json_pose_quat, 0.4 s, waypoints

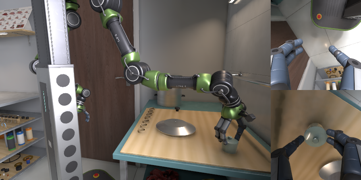R 282 -742 860, -1 1 -100, -88 48 1, 54, tips 0 -37 145, 12 33 147, -12 34 146. L 107 218 711, 15 0 -99, -99 0 -15, 64, tips 0 41 145, 12 -40 146, -12 -40 146. Base. Camera -374 -878 1163, 69 70 -18, 71 -70 -1
{"right": {"position": [0.282, -0.742, 0.860], "rotation": [0.002, 0.511, -0.859, -0.007], "gripper": 0.054, "thumb": [0.000, -0.037, 0.145], "index": [0.012, 0.033, 0.147], "middle": [-0.012, 0.034, 0.146]}, "left": {"position": [0.107, 0.218, 0.711], "rotation": [0.053, -0.706, 0.705, -0.052], "gripper": 0.064, "thumb": [0.000, 0.041, 0.145], "index": [0.012, -0.040, 0.146], "middle": [-0.012, -0.040, 0.146]}, "base": [0.000, 0.000, 0.000]}

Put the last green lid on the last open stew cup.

{"right": {"position": [0.283, -0.744, 0.846], "rotation": [0.000, 0.511, -0.859, -0.004], "gripper": 0.062, "thumb": [0.000, -0.041, 0.145], "index": [0.012, 0.038, 0.147], "middle": [-0.012, 0.038, 0.146]}}
